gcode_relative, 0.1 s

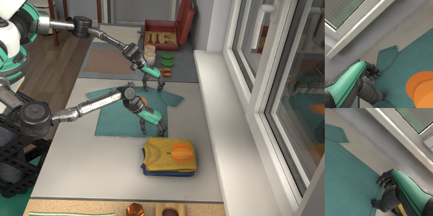R 676 -174 16, 1 -1 -100, 100 1 1, 43, tips 15 18 124, 21 77 125, 4 76 125, -12 76 122, -28 78 109. L 678 148 16, 2 0 -100, -100 0 -2, 43, tips 15 -18 124, 21 -75 125, 4 -76 125, -12 -76 122, -28 -78 109. Base. Camera 649 -1189 870, 5 81 -58, 100 -2 6

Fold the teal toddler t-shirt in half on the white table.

T1 G91 G1 X0.0 Y0.0 Z0.0 A0.0 B0.0 C0.0 S27.8
T1 M100 (thumb) 0.5 5.8 -1.1
T1 M100 (index) 0.0 -3.1 -0.5
T1 M100 (middle) 0.0 -2.3 -1.0
T2 G91 G1 X0.0 Y0.0 Z0.0 A0.0 B0.0 C0.0 S26.6
T2 M100 (thumb) 0.0 -5.4 -1.5
T2 M100 (index) 0.0 3.3 -0.5
T2 M100 (middle) 0.0 2.3 -1.0
